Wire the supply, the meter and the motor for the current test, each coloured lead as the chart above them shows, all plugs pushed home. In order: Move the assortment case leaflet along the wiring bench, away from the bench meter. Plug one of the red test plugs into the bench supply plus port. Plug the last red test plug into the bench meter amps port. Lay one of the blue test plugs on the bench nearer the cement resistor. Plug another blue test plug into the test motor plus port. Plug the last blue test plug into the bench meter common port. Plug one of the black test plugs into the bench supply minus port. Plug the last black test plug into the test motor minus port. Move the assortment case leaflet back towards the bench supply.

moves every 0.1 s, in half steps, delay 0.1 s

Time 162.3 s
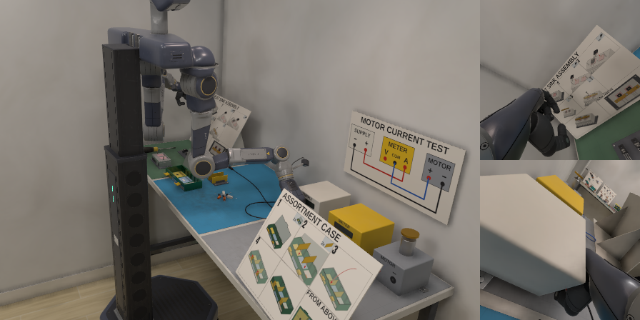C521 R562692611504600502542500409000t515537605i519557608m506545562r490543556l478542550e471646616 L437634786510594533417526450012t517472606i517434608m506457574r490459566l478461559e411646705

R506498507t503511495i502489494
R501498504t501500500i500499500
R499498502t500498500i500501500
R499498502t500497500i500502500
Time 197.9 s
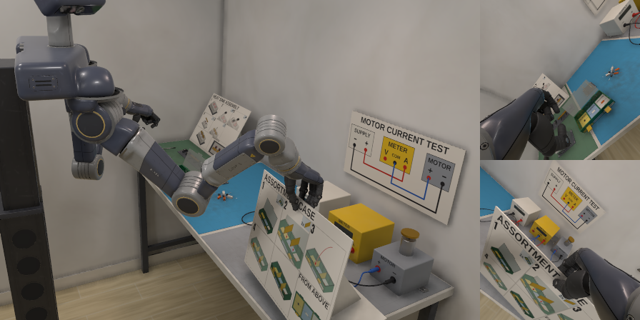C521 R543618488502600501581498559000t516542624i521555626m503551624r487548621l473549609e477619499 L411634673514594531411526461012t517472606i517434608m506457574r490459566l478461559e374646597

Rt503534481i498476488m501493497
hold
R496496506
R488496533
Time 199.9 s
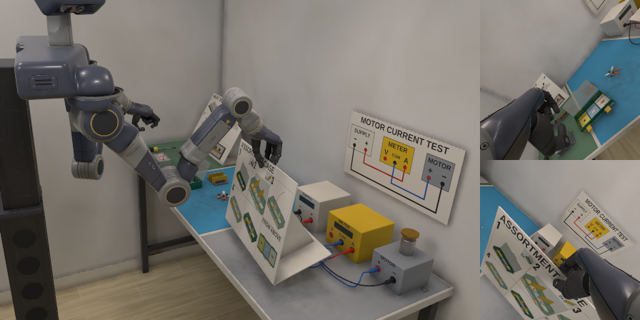C521 R524618553502600500581499558000t516542624i521555626m504551624r487548621l473549609e458628525 L411634673514594531411526461012t517472606i517434608m506457574r490459566l478461559e374645596

hold
R498498496
hold
hold
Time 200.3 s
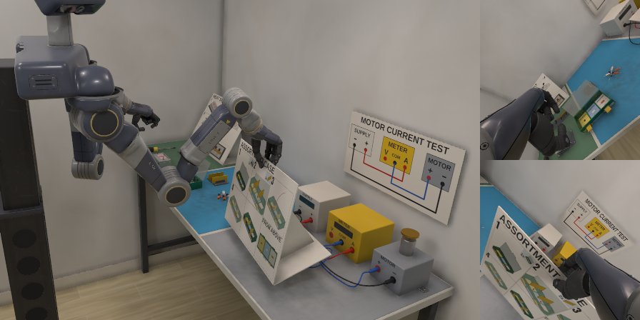C521 R524619553501600500581499558000t516542624i521555626m505552625r487548621l473549609e458628525 L411634673514594531411526461012t517472606i517434608m506457574r490459566l478461559e374645596

hold
R499512498
R500530500500502500500
R508540503499502503500
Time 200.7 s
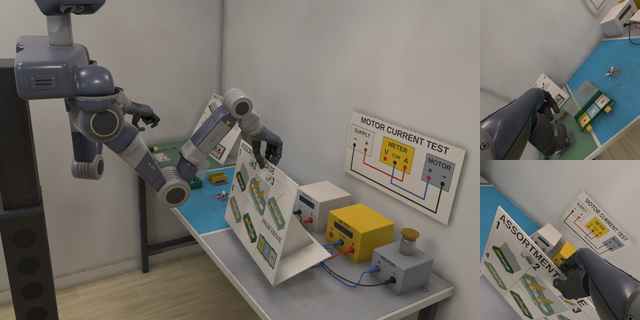C521 R524621553501600500582499558000t516542624i521555626m505552625r487548621l473549609e456629524 L411634673514594531411526461012t517472606i517434608m506457574r490459566l478461559e374645596

R520540507497502508500i498474486
R536532513495500513500
R547522520492500518500
R550518523490500519500
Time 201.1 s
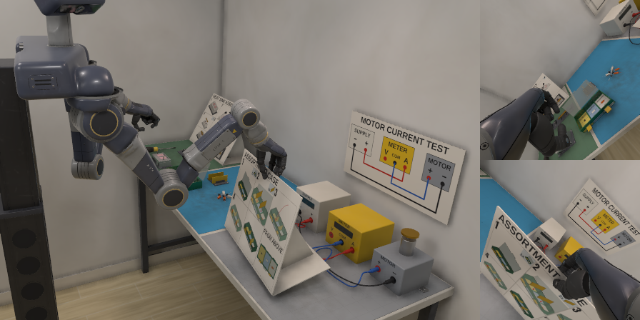C521 R530629555493600497582507557000t516542624i521554626m505552625r487548621l473549609e461626525 L411634673514594531411526461012t517472606i517434608m506457574r490459566l478461559e374645596

R548518522490500519500
R537516515493500516500
R525516509494500511500
R518514508495500509500
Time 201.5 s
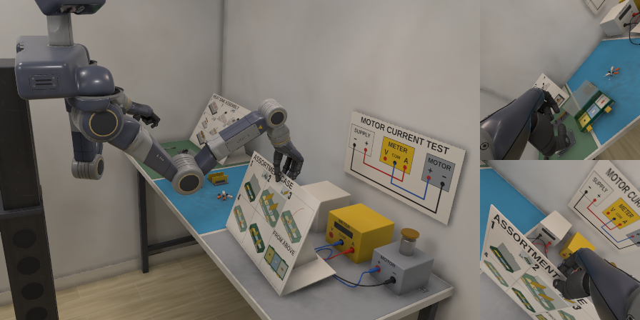C521 R540633560479597491579522557000t516541624i521554626m505552625r487549621l473549609e469616528 L411634673514594531411526461012t517472606i517434608m506457574r490459566l478461559e374645596

R513512505496502506500
R505510502
hold
hold
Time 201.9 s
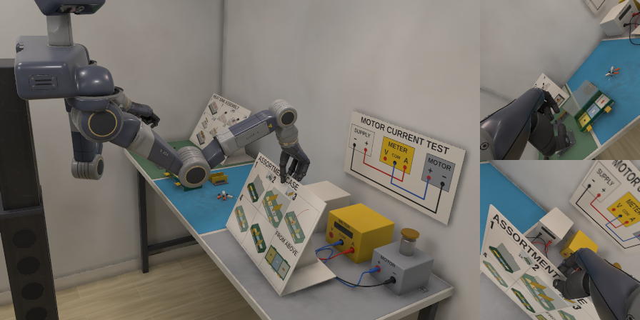C521 R543634561476596489579526555000t516541624i521554625m505552625r487549621l473549609e472613529 L411634673514594531411526461012t517472606i517434608m506457574r490459566l478461559e374645596

hold
R499498498
hold
Rt500533481i497476487m500494497r502494497
hold
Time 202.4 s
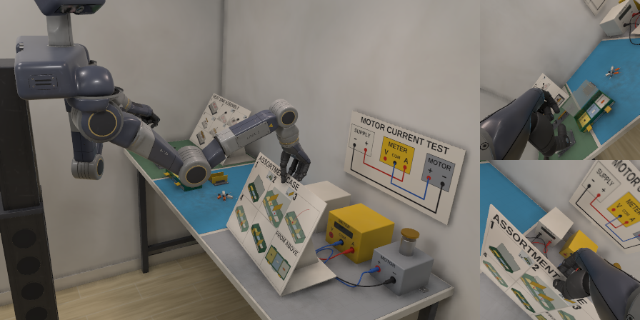C521 R543634561476596489579526555000t516541624i522554625m505552625r487549621l473549609e472613529 L411634673514594531411526461012t517472606i517434608m506457574r490459566l478461559e374645596

R497496499
hold
R499498498
hold
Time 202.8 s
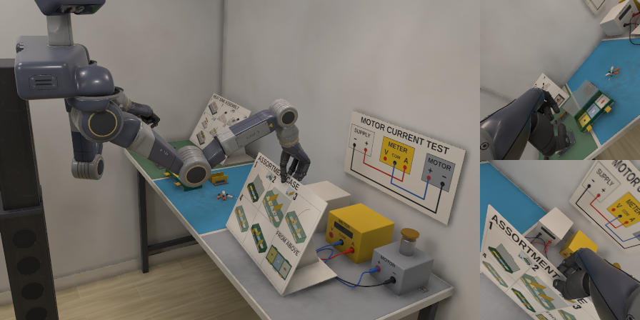C521 R543634561476596489579526555000t516541624i522553625m504552625r488549621l473549609e472613529 L411634673514594531411526461012t517472606i517434608m506457574r490459566l478461559e374645596

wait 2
R497500497t499521491i498485494m500497499r500497498
R494504496t500504499i500497499m500499500r500499500
R492508497t500499500i500501500m500501500r500501500l500501500
Rt500498500i500502500m500503500r500502500l499502500
Rt500497500i500503500m500504500r500504500l500504500
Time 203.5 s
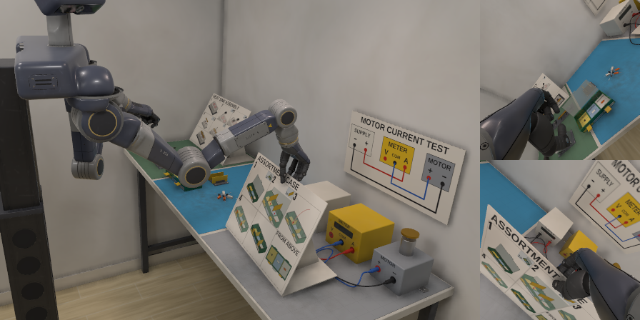C521 R543635561476596489579526555000t516539624i522555626m504553625r488550622l473549609e471614528 L411634673514594531411526461012t517472606i517434608m506457574r490459566l478461559e374645596

Rt500494500i500506500m500507500r500509500l500509500
R499498498t499488500i499511499m500511500r500513500l500517500
Rt499491500i499509499r500511500
Ri499505500m500506500r500508500
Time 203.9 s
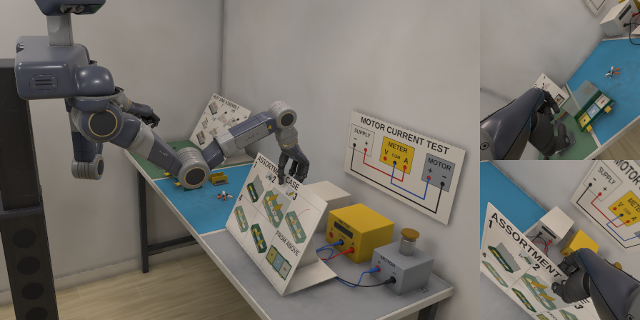C521 R543635561476596489579526555017t515530624i522563625m504562625r488561621l472563609e471614528 L411634673514594531411526461012t517472606i517434608m506457574r490459566l478461559e374645596

Rl500503500
hold
hold
Rl500501500
hold
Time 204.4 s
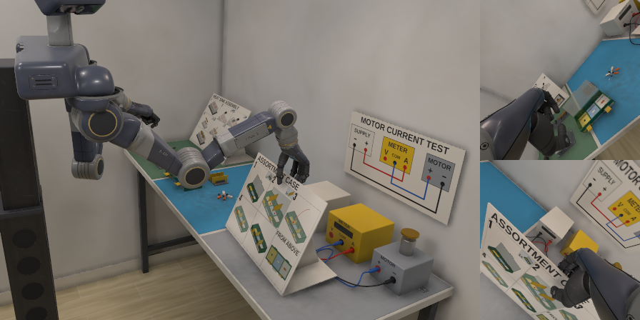C521 R543635561476596489579526555024t515527624i521566625m504566625r488567621l473569609e471614528 L411634673514594531411526461012t517472606i517434608m506457574r490459566l478461559e374645596

R499494498
R502486499
R504476500
R507460501
R510448504
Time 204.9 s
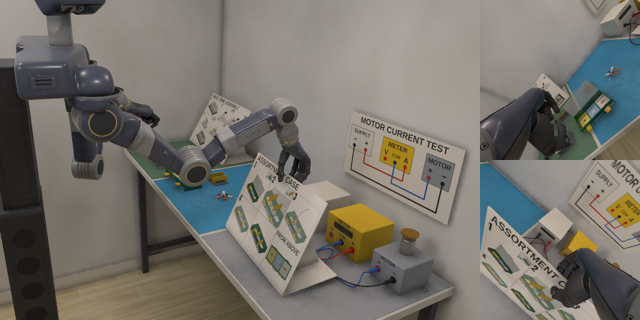C521 R544631561476596489579527555024t515527624i521566625m504566625r488567621l473569609e473610529 L411634673514594531411526461012t517472606i517434608m506457574r490459566l478461559e374645596

R513442505
R510452504
R504474500
hold
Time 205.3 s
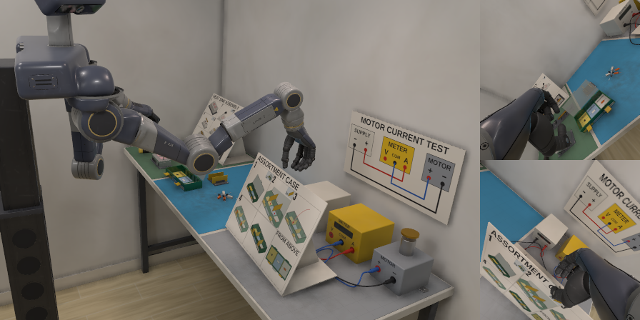C521 R546621563476596489579526555024t515527624i521566625m504566625r488567621l473569609e477603531 L411634673514594531411526461012t517472606i517434608m506457574r490459566l478461559e374645596

hold
R498474486503512497500t500497500i500503500m500503500r500503500l500503500
R501450471506526493500t500489500i500511500m500511500r500511500l500510500
R505450448506540489500
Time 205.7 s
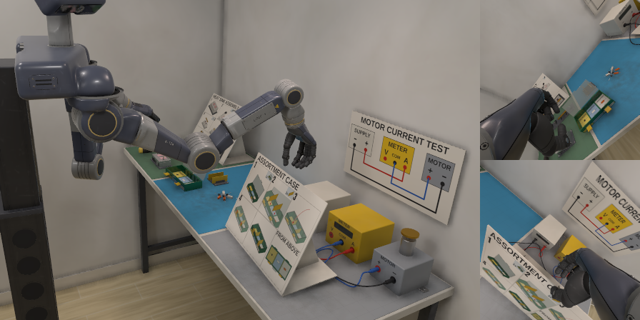C521 R547617561477597492583524550027t515525624i521568626m504568625r488569621l473571609e477603530 L411634673514594531411526461012t517472606i517434608m506457574r490459566l478461559e374645596

R505460429505548485500l500507500
R508472419503554486500
R511484416501554487500
R512492417500550489500
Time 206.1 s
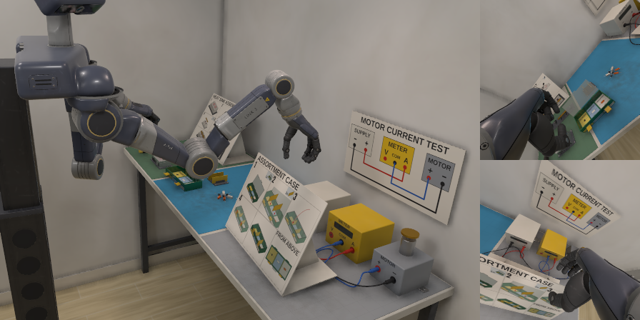C521 R549609546486599502598513516045t515516624i521577626m504577625r488578621l473580609e476608527 L411634673514594531411526461012t517472606i517434608m506457574r490459566l478461559e374645596

R509494423499544492500
R505496438498534494500
R503498454496522495500
R501500476497510499500
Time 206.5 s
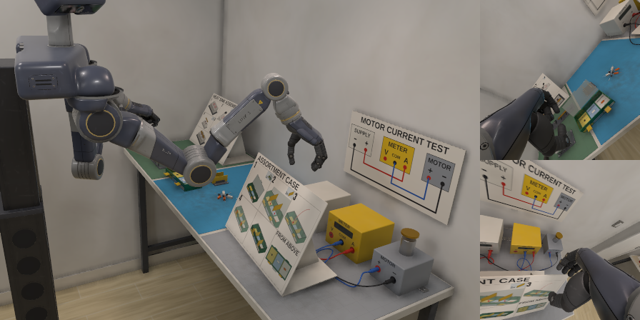C521 R551608531494600505599507485046t515516624i521577626m504577625r488578621l473580609e476611523 L411634673514594531411526461012t517472606i517434608m506457574r490459566l478461559e374645596

hold
R499498498
hold
R497498499499500498500
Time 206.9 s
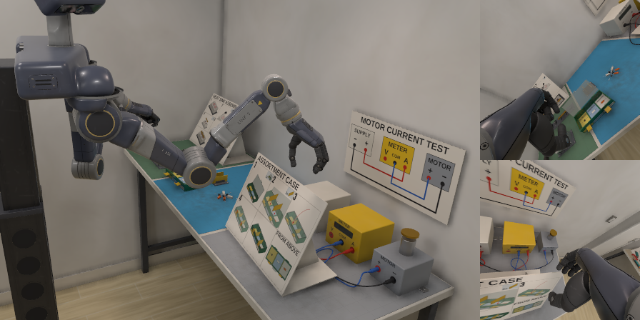C521 R552608529494600504598507483046t515516624i521577626m504577625r488578621l473580609e476611523 L411634673514594531411526461012t517472606i517434608m506457574r490459566l478461559e374645596

hold
R497500499500500500500
hold
hold
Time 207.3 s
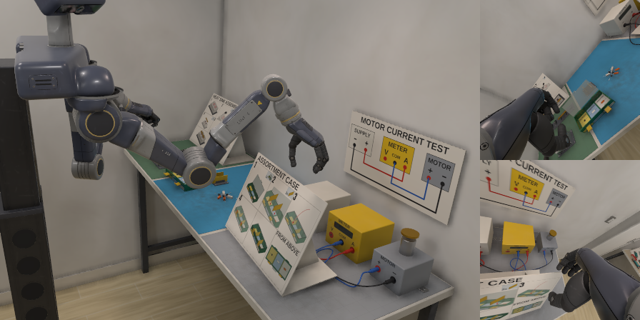C521 R552608529494600504598506483046t515516624i521577626m504577625r488578621l473580609e476611523 L411634673514594531411526461012t517472606i517434608m506457574r490459566l478461559e374645596

hold
hold
hold
hold
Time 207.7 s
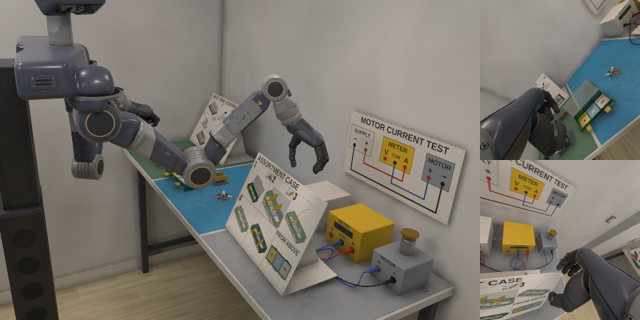C521 R552608529494600504598506483046t515516624i521577626m504577625r488578621l473580609e476611523 L411634673514594531411526461012t517472606i517434608m506457574r490459566l478461559e374645596

hold
hold
hold
hold
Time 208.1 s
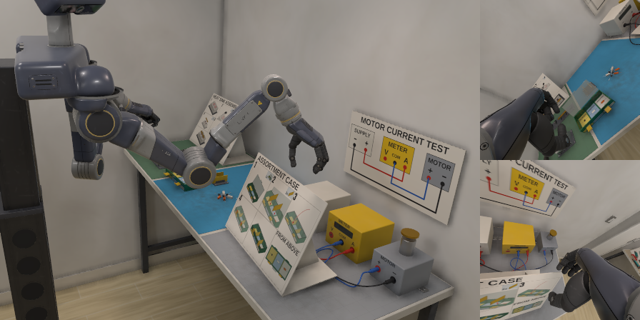C521 R552608529494600504598506483046t515516624i521577626m504577625r488578621l473580609e476611523 L411634673514594531411526461012t517472606i517434608m506457574r490459566l478461559e374645596

done
